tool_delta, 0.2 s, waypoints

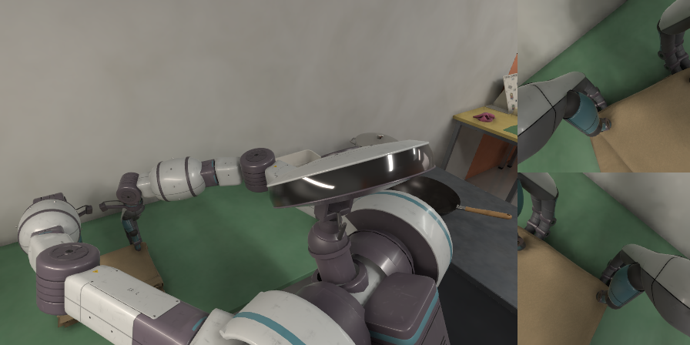R -435 907 929, 24 88 -40, -46 47 75, 15, tips 22 39 153, 29 74 154, 6 75 154. L -606 908 837, 24 88 -41, 45 -47 -76, 18, tips 21 -39 153, 30 -77 155, 6 -77 154. Base. Camera 962, 1 53 85, 100 -3 0

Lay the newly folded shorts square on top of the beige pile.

R500501498496500500509t500497500i500507500m500503500 L501499497503501500504t500502500i500499500m500499500 B500500500
